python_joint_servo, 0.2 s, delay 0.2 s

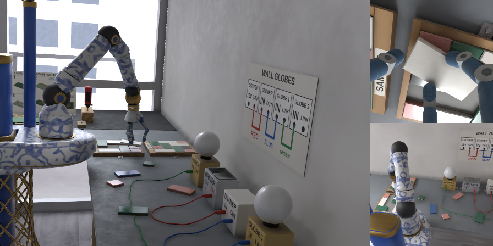R joints -17 35 21 114 -31 33 -105, 429 225 78, 8 -3 -100, -96 26 -9, 54, tips 0 -45 147, 28 12 151, -27 13 150. Torso joints 581. Base. Camera 114 -1829 638, 26 94 -22, 97 -25 8
arm.servo_j([-0.291, 0.614, 0.365, 1.995, -0.533, 0.577, -1.841])
arm.gripper.move(0.054)
arm.move_thumb(0.000, -0.045, 0.147)
arm.move_index(0.028, 0.012, 0.151)
arm.move_middle(-0.027, 0.013, 0.150)
torso.move(0.581)
base.move(0.000, 0.000, 0.000)

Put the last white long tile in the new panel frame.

arm.servo_j([-0.409, 0.740, 0.431, 1.832, -0.598, 0.642, -1.918])
arm.gripper.move(0.040)
arm.move_index(0.015, 0.010, 0.148)
arm.move_middle(-0.015, 0.010, 0.147)
